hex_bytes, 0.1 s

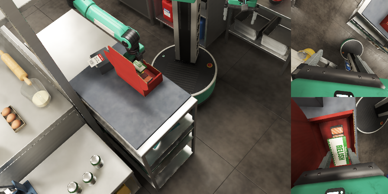R -206 1150 904, 0 100 1, 71 -1 70, 54. L 300 906 921, 0 100 0, -94 0 35, 110. Base. Camera 2161, -12 85 51, 99 14 0

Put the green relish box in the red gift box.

8017F38A98008008008C7800800800800800800000800800800
